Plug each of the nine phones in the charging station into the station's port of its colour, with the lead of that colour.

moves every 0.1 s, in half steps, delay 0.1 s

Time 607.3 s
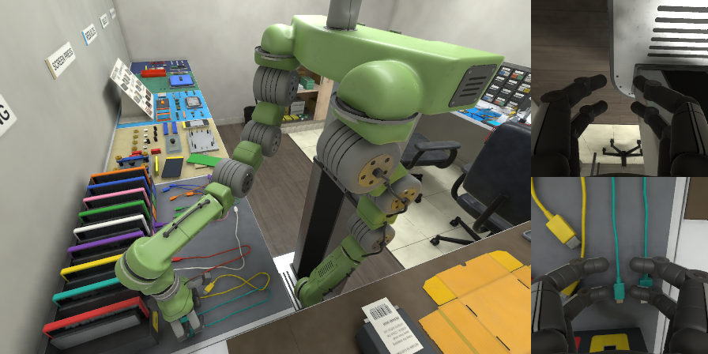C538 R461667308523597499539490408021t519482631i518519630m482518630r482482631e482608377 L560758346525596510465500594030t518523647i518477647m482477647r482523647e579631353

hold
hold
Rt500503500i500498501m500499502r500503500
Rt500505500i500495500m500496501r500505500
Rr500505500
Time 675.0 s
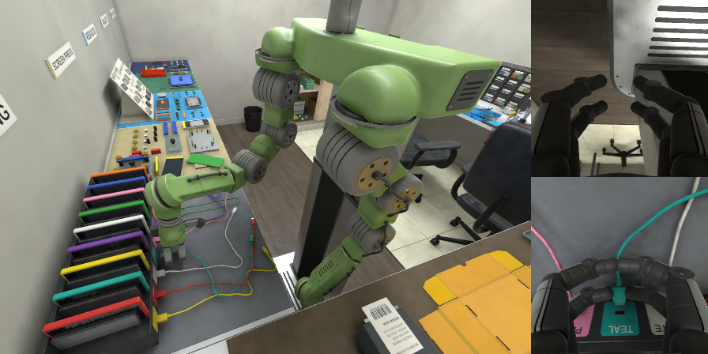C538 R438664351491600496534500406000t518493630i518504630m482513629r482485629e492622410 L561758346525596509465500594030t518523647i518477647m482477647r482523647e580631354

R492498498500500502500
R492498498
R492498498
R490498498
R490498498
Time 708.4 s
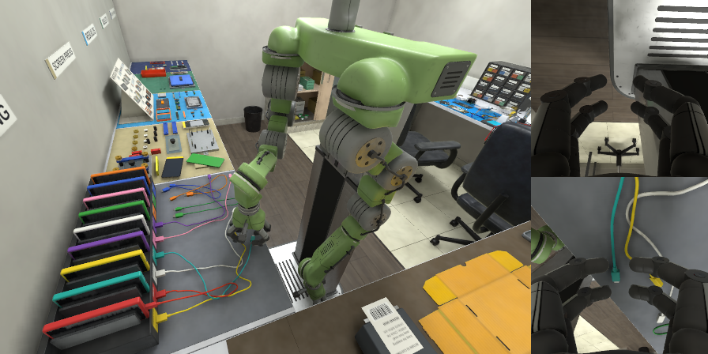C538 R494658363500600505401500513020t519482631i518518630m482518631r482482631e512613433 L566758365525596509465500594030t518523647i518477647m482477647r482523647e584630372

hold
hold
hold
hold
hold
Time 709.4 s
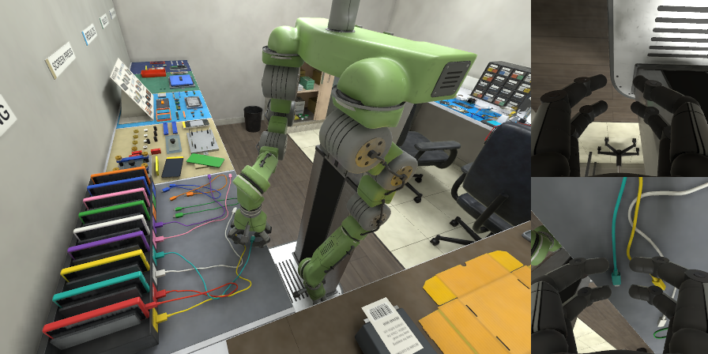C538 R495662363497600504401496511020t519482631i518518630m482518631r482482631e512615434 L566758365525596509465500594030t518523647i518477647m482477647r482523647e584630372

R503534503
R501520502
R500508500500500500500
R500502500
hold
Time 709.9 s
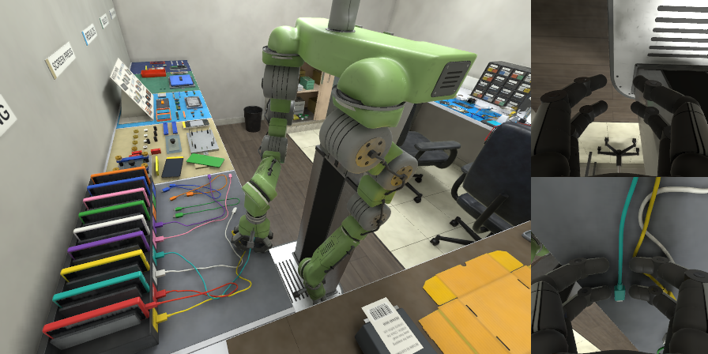C538 R496669363492600502401492509020t519482630i518518630m482518631r482482631e514620436 L566758365525596509465500594030t518523647i518477647m482477647r482523647e584630372

hold
hold
hold
hold
hold
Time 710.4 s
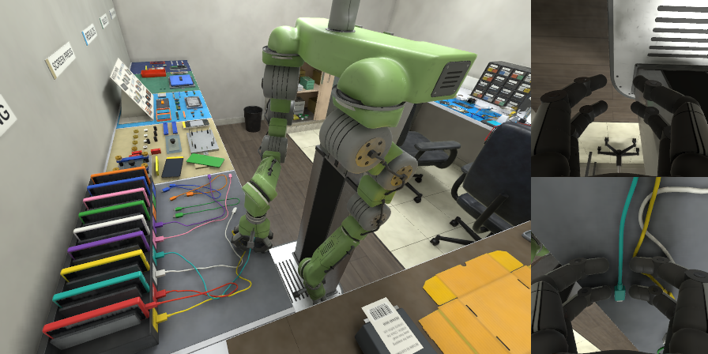C538 R496669363492600502401492509020t519482630i518518630m482518631r482482631e514620436 L566758365525596509465500594030t518523647i518477647m482477647r482523647e584630372

Rt500499501
hold
Rt500501501i500498500m500498500r500502500
Rt500504500i500495500m500495500r500505500
Rm500495500
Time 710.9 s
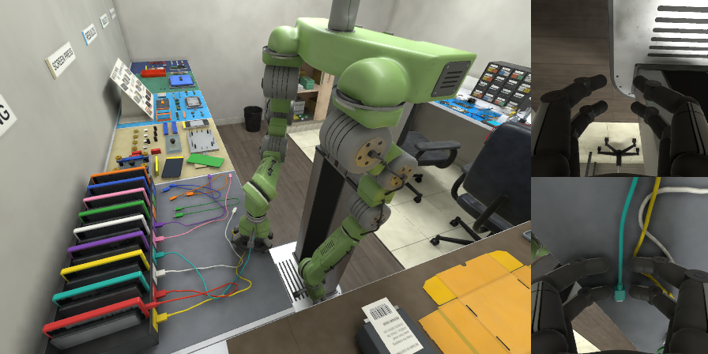C538 R496669363492600502401492509020t519482630i518518630m482518631r482482631e514620436 L566758365525596509465500594030t518523647i518477647m482477647r482523647e584630372

Rt500504500i500495500m500495500r500505500
Rt500503500i500500499m500495500r500505500
Rt500503500m500499500r500501500
Rt500503500i500501500m500500499r500500499
Rt500503500
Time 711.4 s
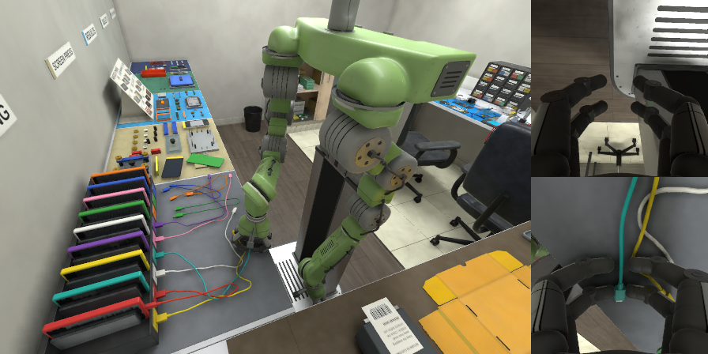C538 R495669363492600502401491509013t519488631i518517630m482513632r482487631e514620436 L566758365525596509465500594030t518523647i518477647m482477647r482523647e584630372

Rt500503500
Rt500503500
Rt500503500
Rt500503500
Rt500503500
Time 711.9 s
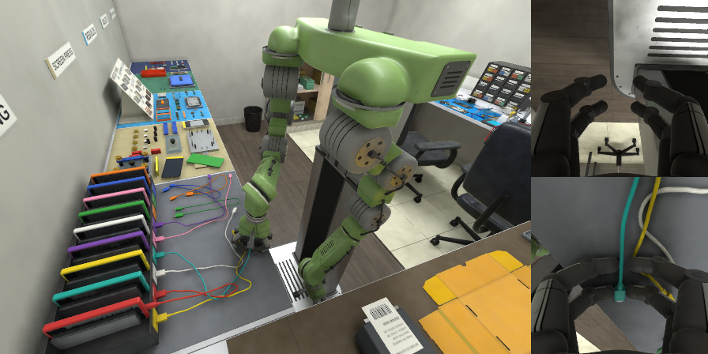C538 R496669363492600502401492509009t519493630i518518630m482514631r482486631e514620436 L566758365525596509465500594030t518523647i518477647m482477647r482523647e584630372

Rt500503500
Rt500503500
Rt500503500
Rt500503500
Rt500503500
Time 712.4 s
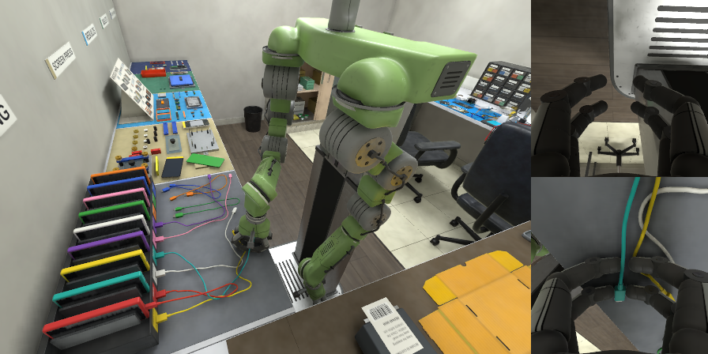C538 R496669363492600502401492509004t519497630i518518630m482514631r482486631e514620436 L566758365525596509465500594030t518523647i518477647m482477647r482523647e584630372

Rt500504496i500490495m500490495r500510495
Rt500510491i500480489m500480488r500520488
Rt500514487i500473481m500473480r500527480
Ri500477485m500474481r500526481
Rr500525482
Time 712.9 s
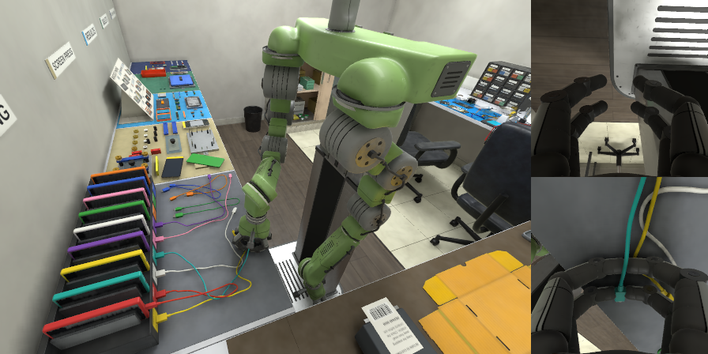C538 R496669363492600502401492509000t519501628i518512628m482512629r482489629e514620436 L566758365525596509465500594030t518523647i518477647m482477647r482523647e584630372

Rt500512490m500474482r500525483
Rt500513490
R500488502
R500476502
R500472500i500478485
R500474500
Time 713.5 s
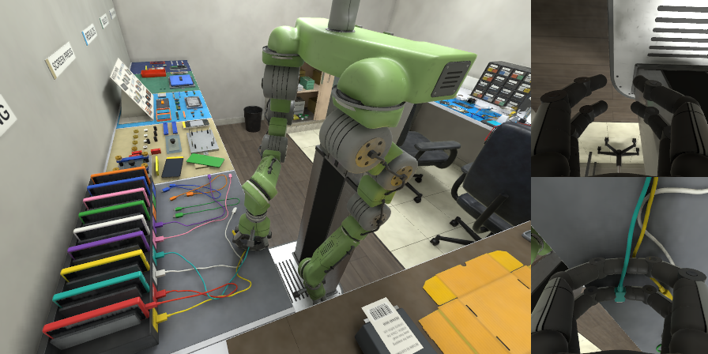C538 R496667363492600502401492509000t519501628i518511628m482511629r482489629e514619436 L566758365525596509465500594030t518523647i518477647m482477647r482523647e584630372

R500482502
hold
hold
hold
hold
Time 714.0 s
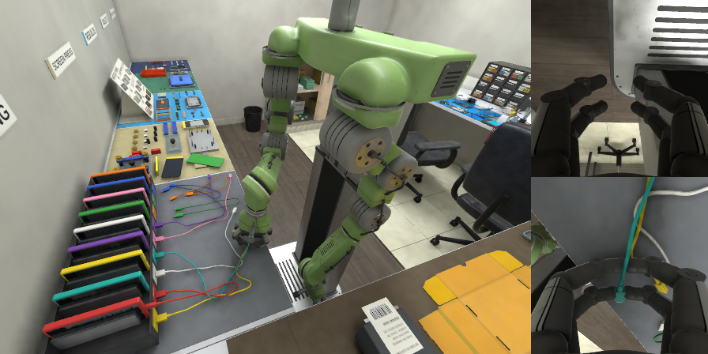C538 R496663363492600502401492509000t519501628i518511628m482511629r482489629e513617436 L566758365525596509465500594030t518523647i518477647m482477647r482523647e584630372

hold
Rt500508493i500482489m500478487r500521487
Rt500498499i500491497m500489496r500511496
Rt500489503i500498502m500498501r500501501
Rt500489503i500500502m500499501r500500501
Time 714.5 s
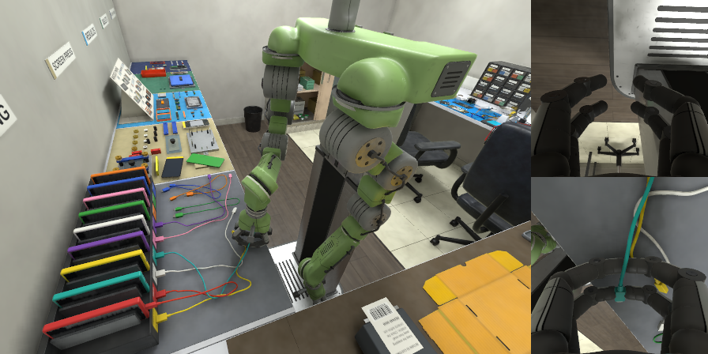C538 R496663363492600502401492509000t519500628i518511628m482512630r482489630e513617436 L566758365525596509465500594030t518523647i518477647m482477647r482523647e584630372

Rt500491502i500502502
Rt500496501m500498499r500502499
Rt500499500r500503499
Rm500497498
Rr500504498
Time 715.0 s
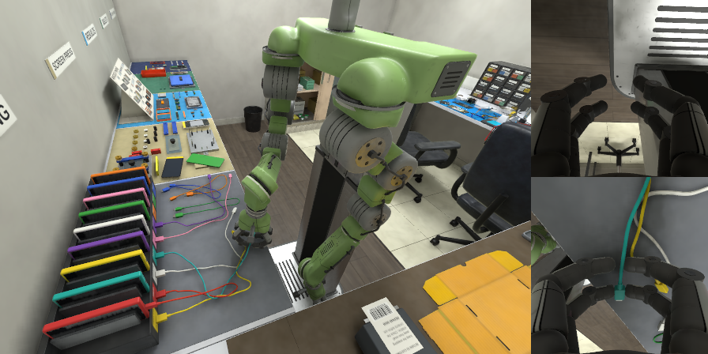C538 R496663363492600502401492509006t519488631i518511631m482513632r482487632e513617436 L566758365525596509465500594030t518523647i518477647m482477647r482523647e584630372

Rm500496498
hold
Rm500496498r500505498
hold
Rm500495498
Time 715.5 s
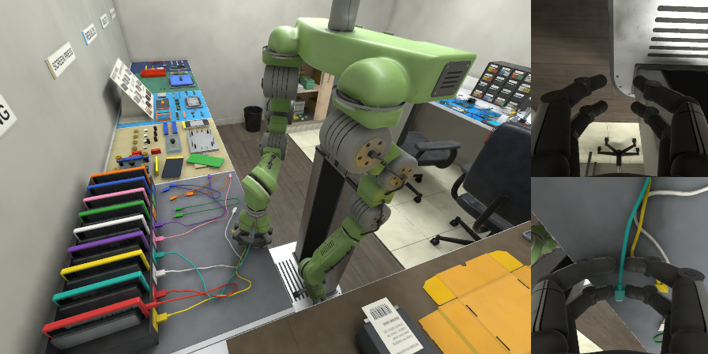C538 R496663363492600502401492509006t519489631i518511631m482513631r482487631e513617436 L566758365525596509465500594030t518523647i518477647m482477647r482523647e584630372

R500506500497500497500r500506497
R500512500493500494500
R500520502492500492500m500494497
R498524501490500491500r500506497
R498520501491500494500
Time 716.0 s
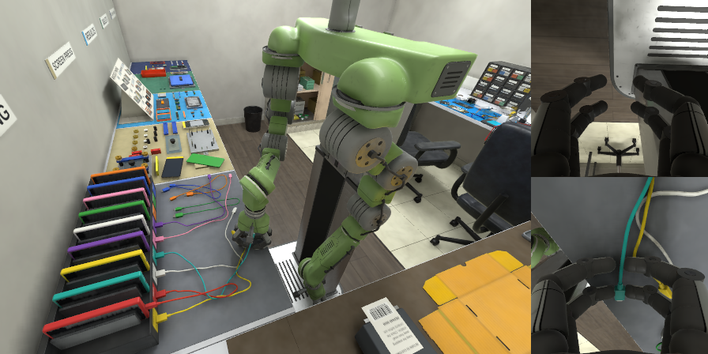C538 R496665363496600499400496509006t519489631i518511631m482513631r482488631e513619438 L566758365525596509465500594030t518523647i518477647m482477647r482523647e584630372

R500514502r500507497
Rm500493497r500507496
R500502500
hold
hold
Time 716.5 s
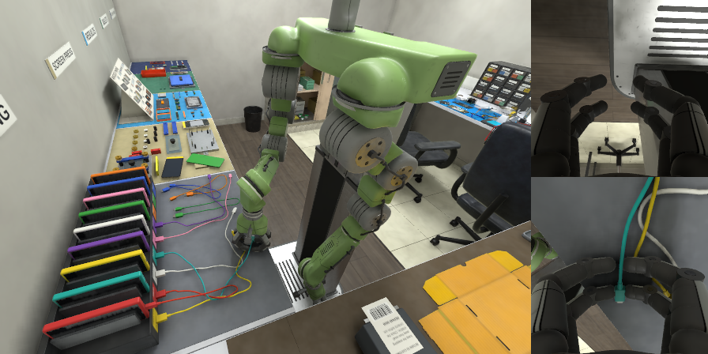C538 R496669363498600495400499509006t519489631i518511631m482512631r482488631e513621440 L566758365525596509465500594030t518523647i518477647m482477647r482523647e584630372

Rr500507497
Rm500492497
hold
Rr500508496
Rm500492496
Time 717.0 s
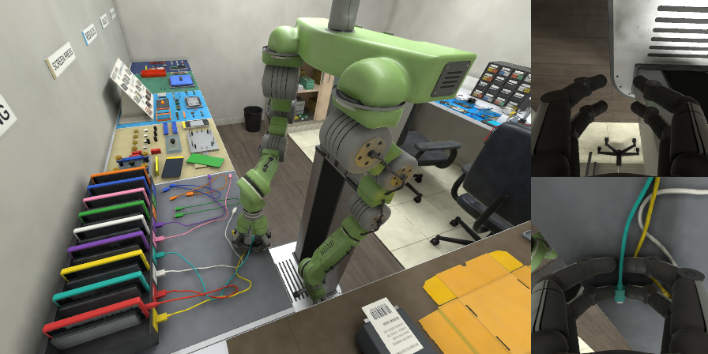C538 R496669363498600495400499509006t519489631i518511631m482512631r482488631e513621440 L566758365525596509465500594030t518523647i518477647m482477647r482523647e584630372

hold
Rm500491496
Rr500509496
hold
hold
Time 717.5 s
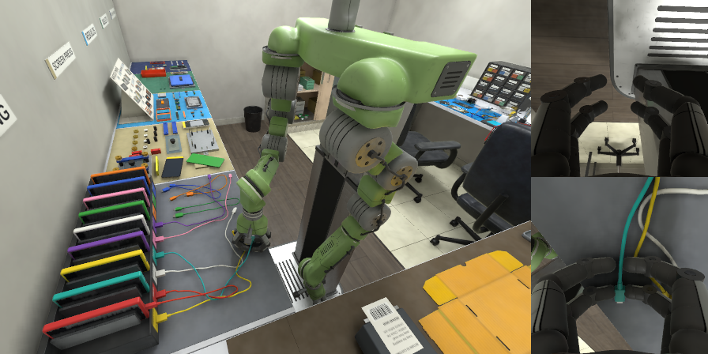C538 R496669363498600495400499509006t519489631i518511631m482512631r482488631e513621440 L566758365525596509465500594030t518523647i518477647m482477647r482523647e584630372

R500500502496500501500r500509495
R500500502491500502500
R500498502491500502500
Rm500490495r500510495
R500500500498500500500
